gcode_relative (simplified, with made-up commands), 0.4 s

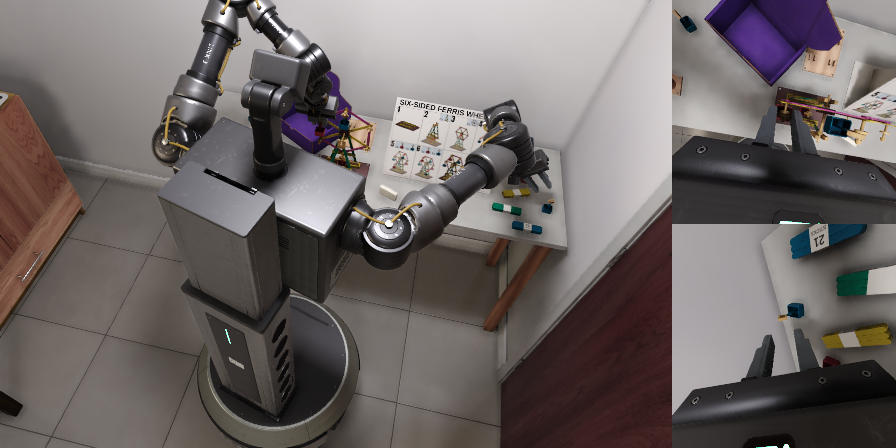R 668 -539 89, 17 -69 -70, -16 68 -72, 28. L 460 110 206, 36 10 -93, 27 -96 0, 21. Base. Camera -501 -404 1174, 54 25 -80, 47 -88 5

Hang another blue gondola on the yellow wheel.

T1 G91 G1 X2.7 Y-13.6 Z-12.5 A0.5 B0.1 C-3.3 S28.4
T2 G91 G1 X0.0 Y0.0 Z0.0 A0.0 B0.0 C0.0 S18.5
